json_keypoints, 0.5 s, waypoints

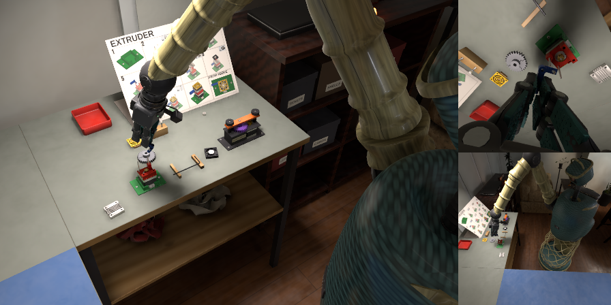R 728 -325 141, 32 -6 -95, 18 98 0, 7. Base. Camera 293 447 895, 17 -71 -68, -97 -26 2
{"arm": {"points": [689.9, -318.0, 254.7, 725.7, -338.2, 141.1, 730.4, -311.7, 141.1]}, "base": [0.0, 0.0, 0.000]}

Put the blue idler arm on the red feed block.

{"arm": {"points": [734.2, -274.8, 273.2, 755.2, -285.7, 155.1, 746.2, -267.4, 153.6]}, "base": [0.2, 0.0, 0.000]}
